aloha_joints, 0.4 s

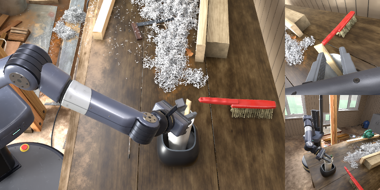R joints -29 65 45 66 58 87, 599 494 215, -3 87 -50, 100 1 -4, 30. Torso joints 513. Camera 1046 -87 1165, -48 42 -77, 69 73 -3
[-0.503, 1.130, 0.788, 1.160, 1.006, 1.520, 0.27, 0.513]

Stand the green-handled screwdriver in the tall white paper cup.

[-0.497, 1.116, 0.807, 1.162, 1.009, 1.512, 0.27, 0.513]
